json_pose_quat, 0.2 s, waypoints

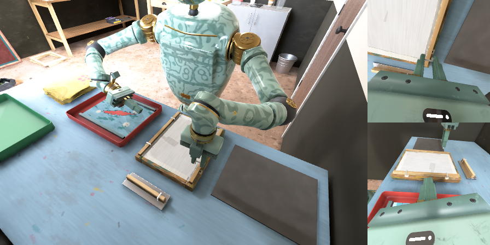R 477 -39 900, 0 94 -34, 96 10 28, 0. L 558 277 885, 0 0 -100, -5 100 0, 20. Base. Camera 861 386 1349, -64 -35 -68, -51 86 3
{"right": {"position": [0.477, -0.039, 0.900], "rotation": [0.341, -0.486, -0.658, -0.464], "gripper": 0.000}, "left": {"position": [0.558, 0.277, 0.885], "rotation": [0.000, -0.026, 1.000, 0.001], "gripper": 0.020}, "base": [0.000, 0.000, 0.000]}

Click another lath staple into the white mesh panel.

{"right": {"position": [0.477, -0.039, 0.901], "rotation": [0.341, -0.486, -0.658, -0.463]}, "left": {"position": [0.555, 0.279, 0.884], "rotation": [-0.001, -0.009, 1.000, 0.001], "gripper": 0.000}}
